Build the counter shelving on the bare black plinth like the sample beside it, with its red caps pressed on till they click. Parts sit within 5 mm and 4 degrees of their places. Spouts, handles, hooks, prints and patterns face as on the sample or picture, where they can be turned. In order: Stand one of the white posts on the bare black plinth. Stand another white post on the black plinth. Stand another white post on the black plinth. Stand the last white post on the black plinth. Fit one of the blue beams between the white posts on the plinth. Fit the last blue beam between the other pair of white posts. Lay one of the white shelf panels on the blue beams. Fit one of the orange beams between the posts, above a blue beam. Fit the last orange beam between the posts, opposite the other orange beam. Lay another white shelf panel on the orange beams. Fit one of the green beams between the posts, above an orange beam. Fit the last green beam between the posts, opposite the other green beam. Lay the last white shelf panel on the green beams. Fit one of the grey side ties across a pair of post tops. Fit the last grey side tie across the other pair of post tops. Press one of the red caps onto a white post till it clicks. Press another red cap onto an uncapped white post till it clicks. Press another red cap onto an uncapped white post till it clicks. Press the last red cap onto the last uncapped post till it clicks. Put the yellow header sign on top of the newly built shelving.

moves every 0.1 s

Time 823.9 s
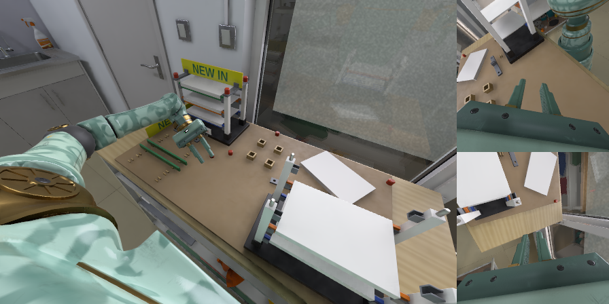C545 R612552274523590536550457576016e628534196 L479608351555563445416544467030e407565324 E534545

L453511532500483524500
L453510533501481523500
L452510532502480523500
L453509532503480521500
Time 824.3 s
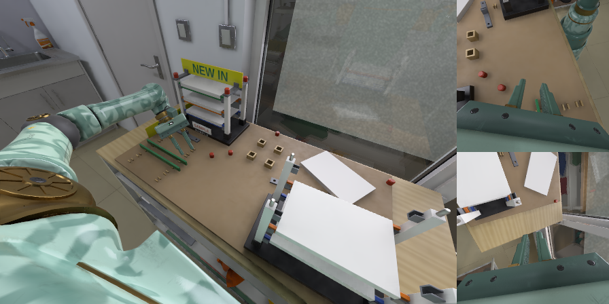C545 R612552274523590536549457576016e628534196 L458612365543581461419515443030e402558323 E534545

L453509532503478520500
L457509530504479518500
L463510526504481515500
L469511522504485512500
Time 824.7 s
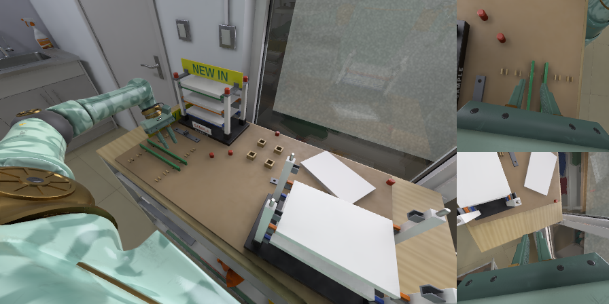C545 R612552274523590536550457576016e628534196 L441616376532591475436501423030e401555323 E534545

L476513517503490508500
L485513511502495504500
L492512506
L495511503
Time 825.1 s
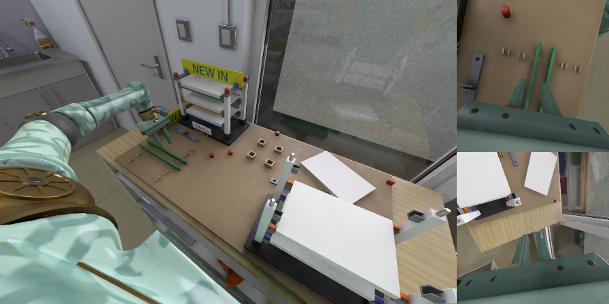C545 R612552274523590536550457576016e628534196 L433622382527594480444499417030e402557323 E534545

L497509502
L499506501
L499503500
hold
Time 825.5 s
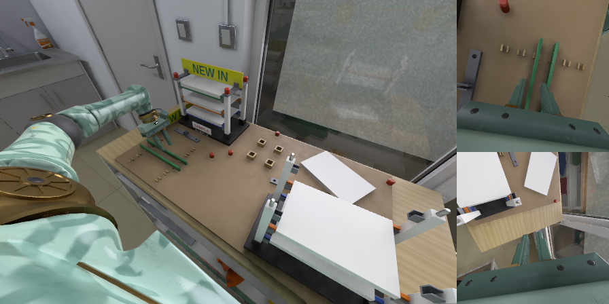C545 R612552274523590536550457576016e628534196 L432625382527594480444499417030e403558324 E534545

hold
hold
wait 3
L499507501
L499514501
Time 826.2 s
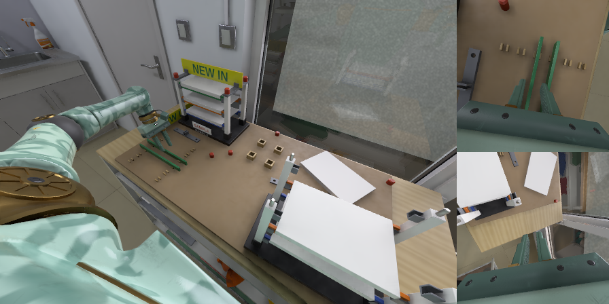C545 R612552274523590536549457576016e628534196 L432626383527594480444499417030e404559324 E534545

L499517500
L499516500
L499514500
L500511500
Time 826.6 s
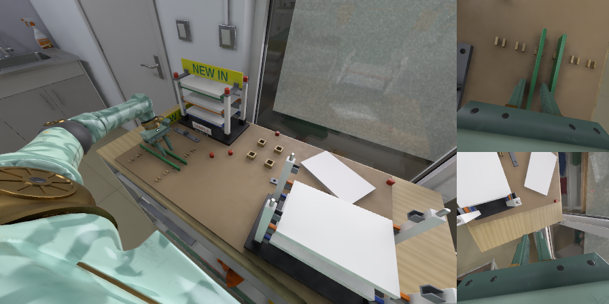C545 R612552274523590536549457576016e628534196 L432634383527594480444499417030e406562325 E534545

L500506500
hold
hold
L500500499500499500470
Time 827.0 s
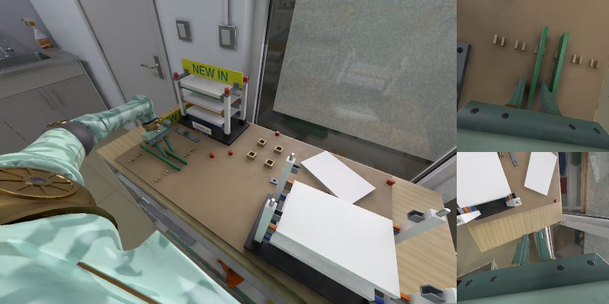C545 R612552274523590536550457576016e628534196 L432635383527594480444499417028e407563325 E534545

hold
hold
L499499500
hold
L500499500
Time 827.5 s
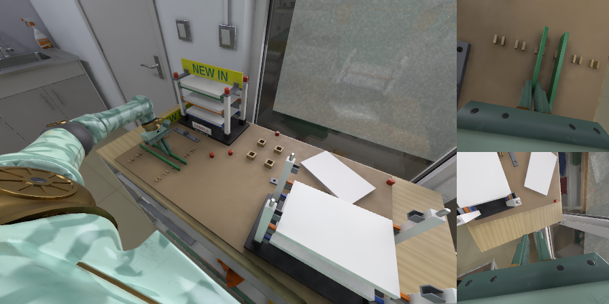C545 R612552274523590536550457576016e628534196 L432635383527594480444499417007e407563324 E534545

hold
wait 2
L500491500
L501482499
L507474498
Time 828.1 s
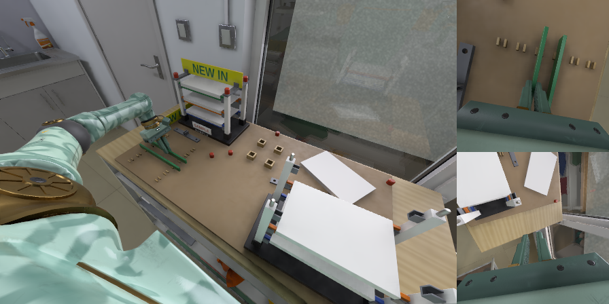C545 R612552274523590536550457576016e628534196 L432631383527594481444499417007e405561324 E534545

L516470496
L529470493
L541473490
L547477489
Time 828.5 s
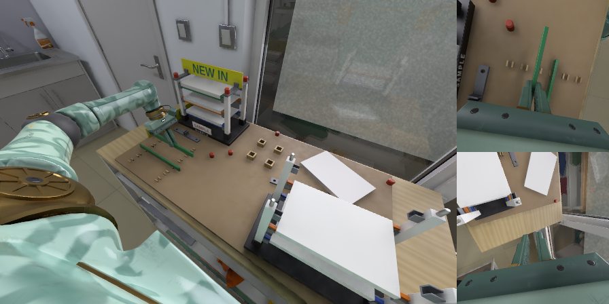C545 R612552274523590536549457576016e628534196 L444619380527594481445499417007e403557324 E534545

L550480489
L551482488500499500500
L550483487e514500510
L549483485
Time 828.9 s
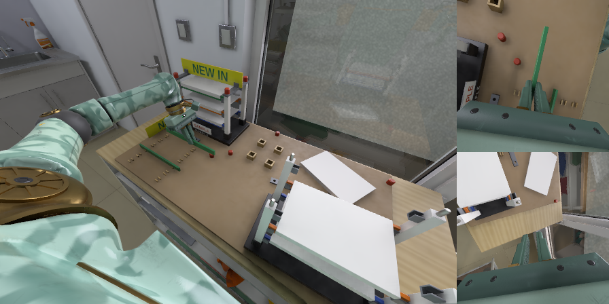C545 R612552274523590536549457576016e628534196 L466611375527595482445499416007e408557328 E534545

L548482484
L547482482500499499500
L547482480
L546482478
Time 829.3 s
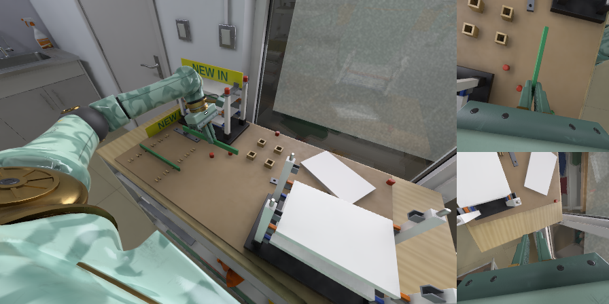C545 R612552274523590536549457576016e628534196 L487603368528594482446500416007e416558332 E534545

L545482477
L544482475
L543482474499499500500
L543482473
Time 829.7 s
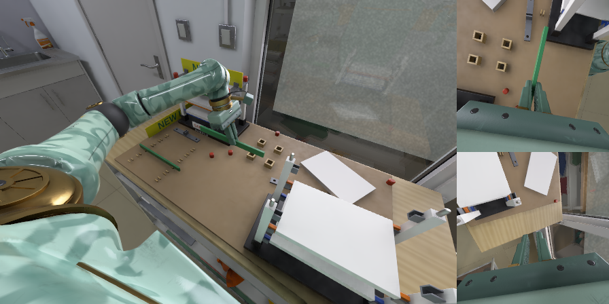C545 R612552274523590536550457576016e628534196 L507595357528594482447500415007e428558337 E534545

L543482473
L543482473500500499500
L543481473500499499500
L543481473
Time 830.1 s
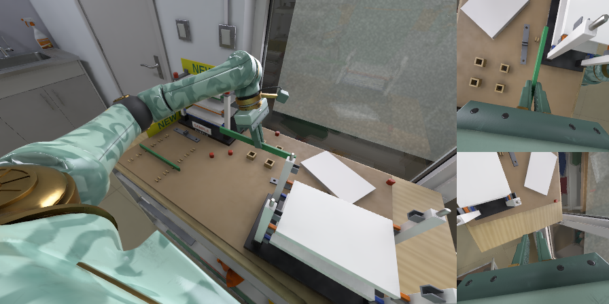C545 R612552274523590536550457576016e628534196 L527588346529594482448500415007e443555341 E534545

L543482472
L543482472
L543481473500499499500
L543481473
